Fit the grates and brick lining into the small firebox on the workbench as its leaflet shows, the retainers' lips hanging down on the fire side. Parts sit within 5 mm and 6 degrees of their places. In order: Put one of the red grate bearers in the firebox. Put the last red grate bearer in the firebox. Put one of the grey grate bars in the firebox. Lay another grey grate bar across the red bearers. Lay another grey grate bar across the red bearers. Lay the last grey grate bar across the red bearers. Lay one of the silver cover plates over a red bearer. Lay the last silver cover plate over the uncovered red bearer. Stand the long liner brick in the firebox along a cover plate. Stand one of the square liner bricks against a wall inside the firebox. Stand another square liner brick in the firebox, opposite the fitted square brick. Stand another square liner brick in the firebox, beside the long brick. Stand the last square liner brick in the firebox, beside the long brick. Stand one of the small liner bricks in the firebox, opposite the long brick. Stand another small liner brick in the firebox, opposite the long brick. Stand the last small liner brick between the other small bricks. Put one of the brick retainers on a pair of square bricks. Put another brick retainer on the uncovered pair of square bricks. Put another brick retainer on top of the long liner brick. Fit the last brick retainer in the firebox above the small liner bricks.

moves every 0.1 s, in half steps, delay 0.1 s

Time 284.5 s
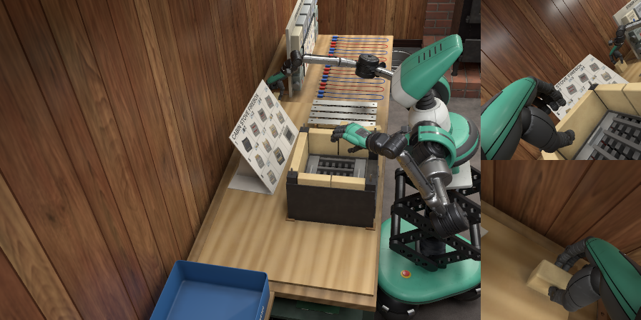C539 R505820753497599489404500527026t515524624i523566625m507566625r491540561l479540555e613791756 L560762581463582544553557438042t515482625i522425626m504425625r487424622l472423609e633804524

R500484500
R500472500r499501498l500501498
R503460497
R510442483
R520428466r500501499l500501499
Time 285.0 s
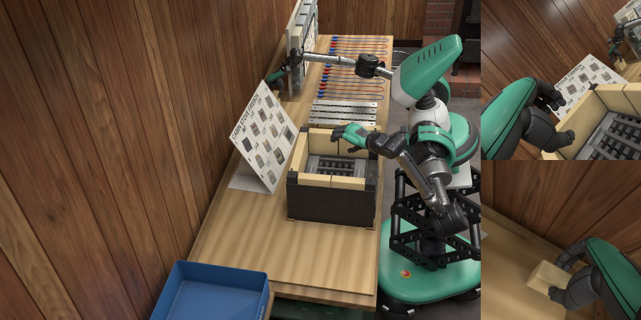C539 R505815753497599489404500526026t515524624i523566625m507566625r490541558l479541552e612789755 L559762581464582544553557438042t515482625i522425626m504425625r487424622l472423609e633804524

R533426444
R543432429e522472513
R548438417t503523493r500501499e521472511
R550444414498500501500e517476508
R551448410e511478503
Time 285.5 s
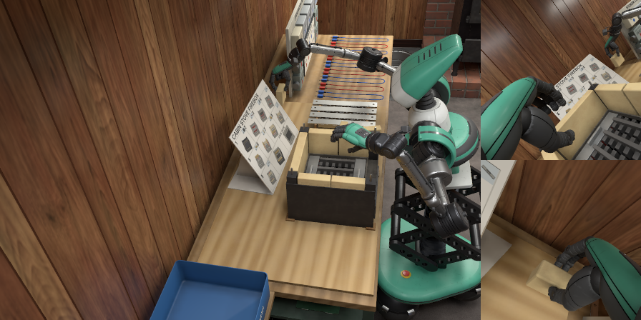C539 R514799738496599489404499527026t515524624i523566625m507566625r490542557l478542551e616783757 L559762581464582544553557438042t515482625i522425626m504425625r487424622l472423609e633804524

R553452411e506476498
R553450410500498500500
R553454410
R552454408
R552454408
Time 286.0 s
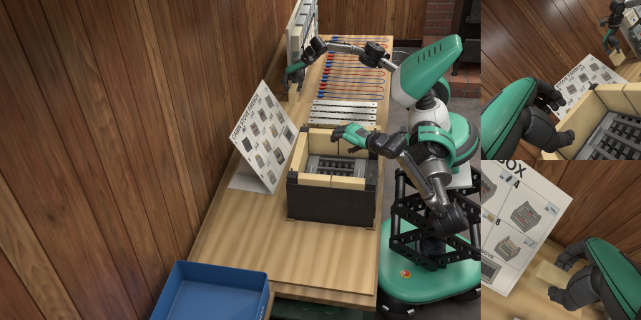C539 R529785713495599489404498526026t515524624i523566625m507566625r490542556l478542551e617775756 L559762581464582544553557438042t515482625i522425626m504425625r487424622l472423609e633804524

R552456408
R552456408e490464472
R553456410e489460466
R555456409e487458460
R555456409
